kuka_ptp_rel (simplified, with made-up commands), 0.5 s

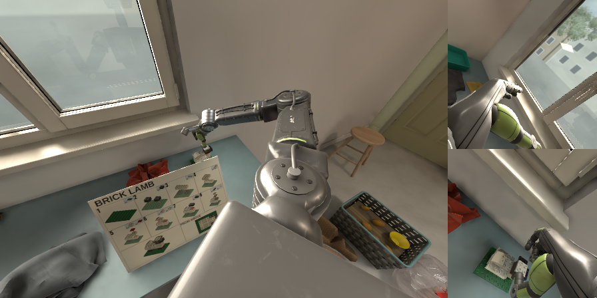R joints 85 83 -104 100 52 -47 60, 467 -498 906, 0 0 -100, 91 -41 0, 29, tips 15 17 108, 16 77 108, 7 44 74, -10 40 66, -22 39 60. L joints 29 31 2 134 33 -71 100, 510 203 1228, 62 -77 -12, -78 -63 -2, 96, tips 15 12 123, 21 -106 124, 4 -106 125, -13 -107 122, -28 -104 102. Torso joints 450. Head -59 44. Camera 64 -72 1423, 37 -62 -70, -86 -52 0

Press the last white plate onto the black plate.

R: PTP_REL {A1 1.46, A2 -0.16, A3 2.20, A4 4.86, A5 -0.43, A6 -5.82, A7 2.32}
R: GRIP(29.2)
R: SET_thumb({thumb_x 1.0, thumb_y -0.3, thumb_z -0.9})
L: PTP_REL {A1 0.02, A2 -0.02, A3 -0.02, A4 0.04, A5 -0.03, A6 -0.05, A7 0.02}
